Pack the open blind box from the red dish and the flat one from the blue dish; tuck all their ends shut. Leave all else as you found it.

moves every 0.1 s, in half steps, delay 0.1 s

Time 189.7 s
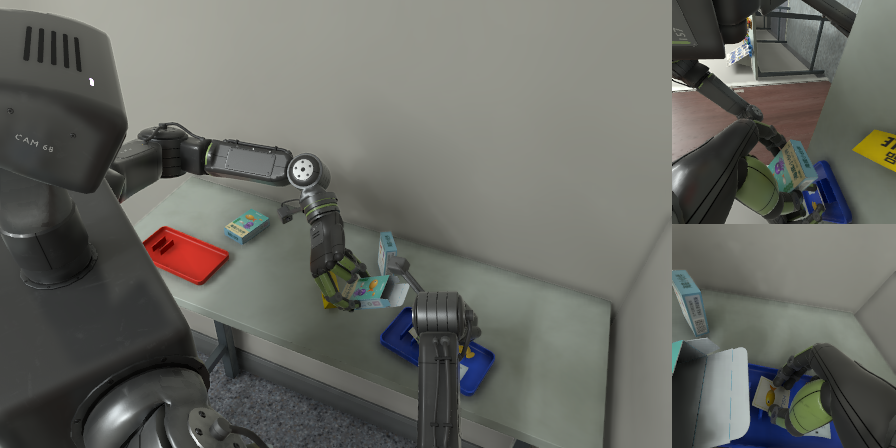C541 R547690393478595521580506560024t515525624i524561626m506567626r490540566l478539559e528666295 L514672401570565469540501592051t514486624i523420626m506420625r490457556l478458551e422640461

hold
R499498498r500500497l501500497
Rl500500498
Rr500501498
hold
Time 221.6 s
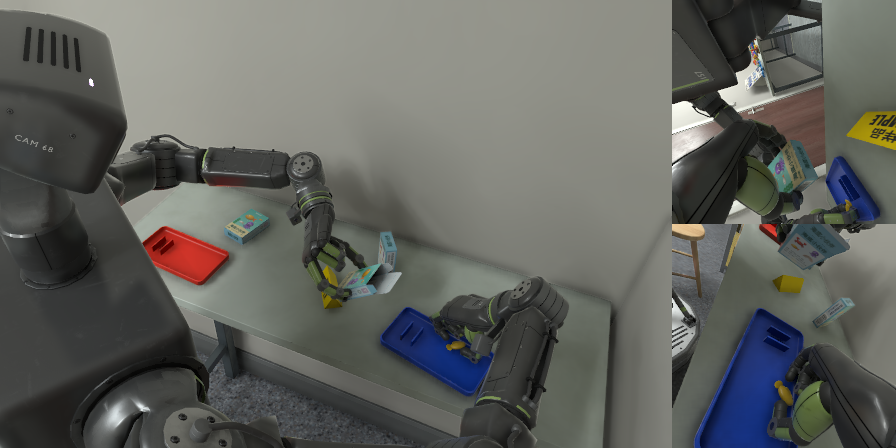C541 R558697391501600500435501576014t517527607i517568607m506543574r490540566l479539560e539649311 L512669404575544451555500584051t514486624i524420626m507421625r490457556l478458551e418646459

Ri500496501
Rt500496500i501495501
hold
Ri501495500
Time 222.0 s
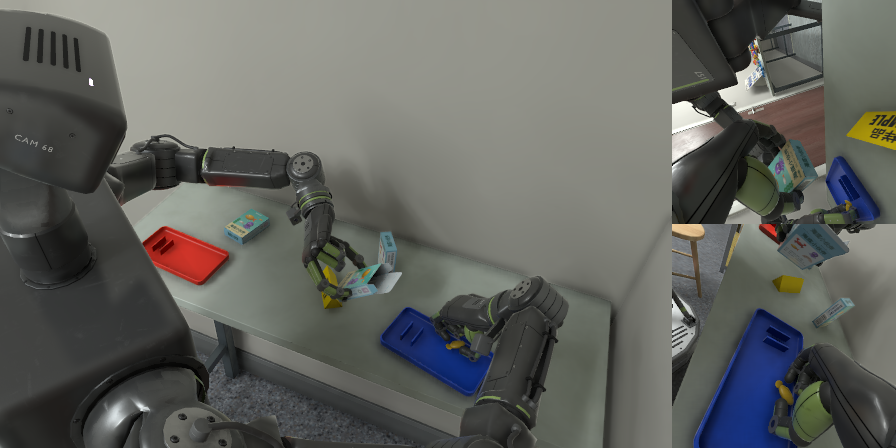C541 R558696391501600500435501576012t517528607i517566607m506543574r490540566l479539560e539649311 L512669404575544451555500584051t515486624i523419625m506420625r490457556l478458551e418646459

Ri500495500
Ri500495500
hold
Ri501495501
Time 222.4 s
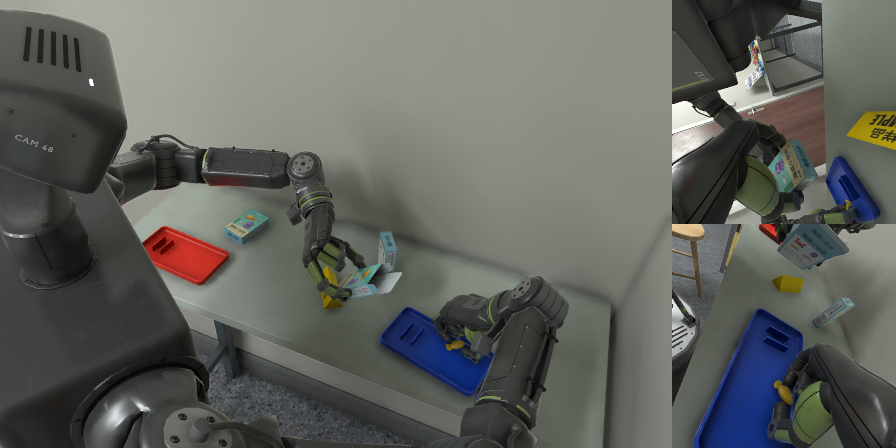C541 R558696391501600500435501576013t517524607i518562608m506543574r490540566l479539560e539649311 L512669404575544451555500584051t515486624i523419625m506420625r490457556l478458551e418646459

Ri501495500
R502506493
Ri500495500
Ri500495500
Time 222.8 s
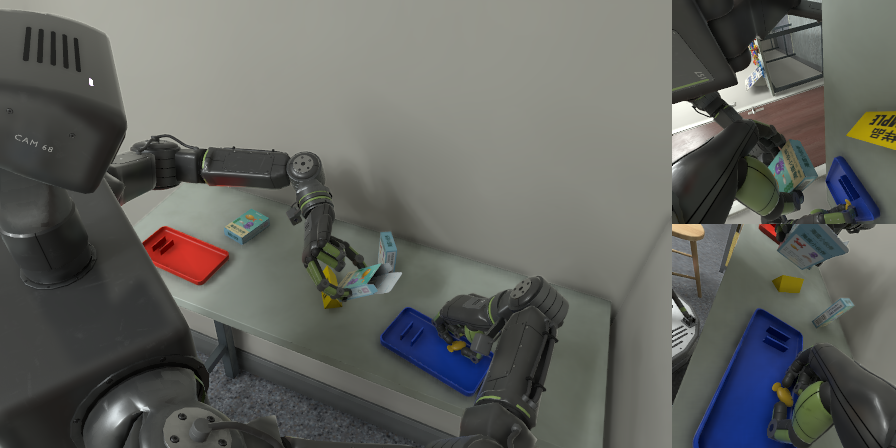C541 R558696391501600500435501576012t517524607i519559608m506543574r490540566l479539560e539649311 L512669404575544451555500584051t515486624i523419625m506420625r490457556l478458551e418646459

hold
Ri501495500
Rt500502499i500498499
Rt500505499i501496498m500500497r500500497l500500498
